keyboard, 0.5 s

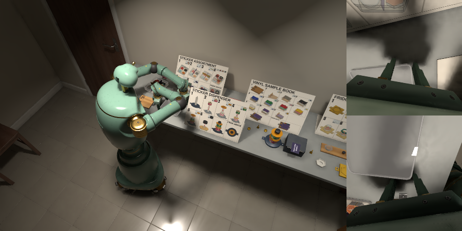R -216 1441 1249, -1 100 0, -19 0 -98, 45. L -12 1440 1283, 3 100 3, 62 1 -78, 45. Base. Camera 1455, -6 78 62, 100 7 0

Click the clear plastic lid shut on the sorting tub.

R> d1 r10 x1 L> a1 r11 x1
